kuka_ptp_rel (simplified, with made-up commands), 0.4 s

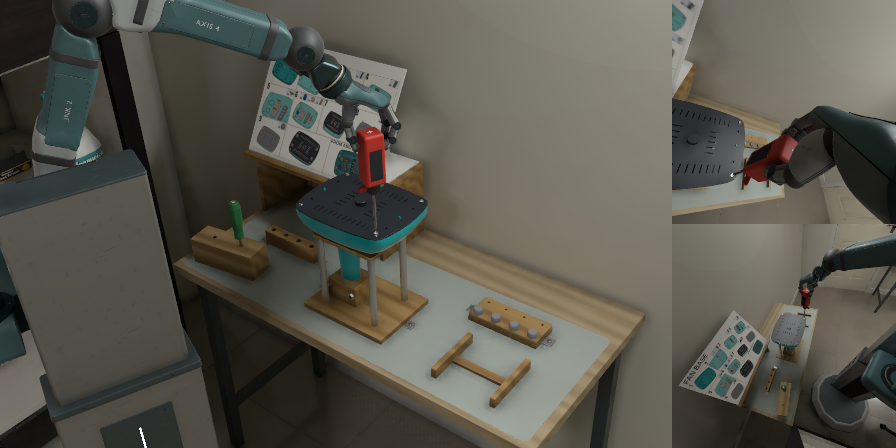R joints 104 13 102 27 -5, -65 -548 489, -5 2 -100, -18 -98 -1, 37, tips 17 22 125, 21 73 126, 4 75 126. Torso joints 716. Base. Camera -1278 78 1194, 77 -34 -54, -45 -89 -7

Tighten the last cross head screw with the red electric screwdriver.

PTP_REL {A1 -0.03, A2 0.34, A3 0.43, A4 -0.77, A5 0.02}
GRIP(22.2)
